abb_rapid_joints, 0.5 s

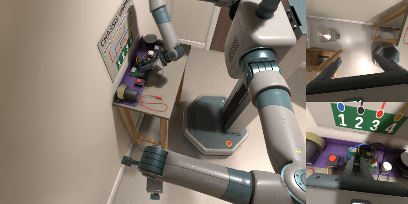R joints 103 4 -133 126 -136 88 -30, 574 -70 912, 72 -19 -67, -25 -97 1, 24. L joints -9 107 10 102 107 -86 14, 461 595 1096, 0 0 -100, 0 -100 0, 128. Torso joints 728. Base. Camera 432 701 1874, 7 -48 -88, -100 -5 -5
T_ROB_R: MoveAbsJ [102.9,4.1,-133.3,126.1,-136.0,88.1,-30.4], vmax, fine, tool0;
T_ROB_R: g_MoveTo 24.4;
T_ROB_L: MoveAbsJ [-9.5,107.3,9.9,102.0,106.7,-86.4,14.5], vmax, fine, tool0;
T_ROB_L: g_MoveTo 128.0;
Set_torso [727.6];
Set_base [0.0,0.0,0.0];

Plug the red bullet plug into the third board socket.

T_ROB_R: MoveAbsJ [106.6,6.6,-127.1,127.7,-125.9,82.3,-35.8], vmax, fine, tool0;
Set_base [0.1,0.0,0.0];
